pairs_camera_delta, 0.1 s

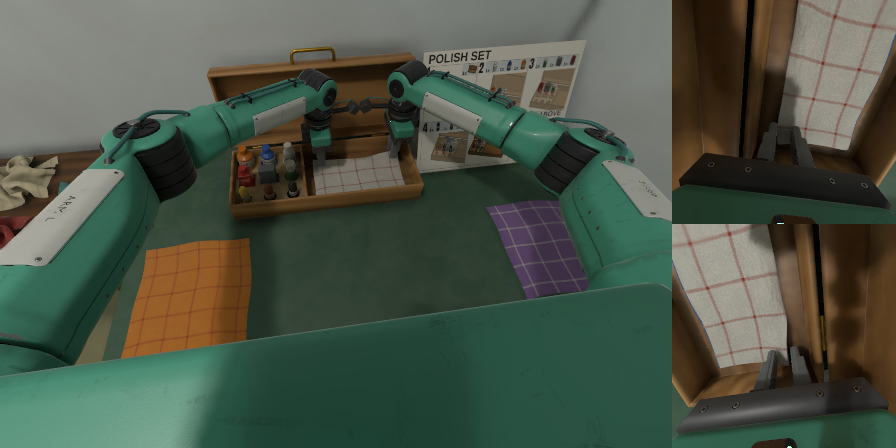R 161 -211 824, 0 52 85, -13 -85 52, 20. L -43 -185 811, 0 54 84, 15 83 -53, 20. Base. Head -8 58. Camera 1413, 0 -53 -85

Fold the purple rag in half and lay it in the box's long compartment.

R: position x=+0 y=-2 z=+0 rotation rx=+0.1 ry=+0.1 rz=+0.0 | L: position x=+0 y=-2 z=+0 | base forward=+0 left=+0 turn_left=+0.0 | head pan=-0.1 tilt=+0.0
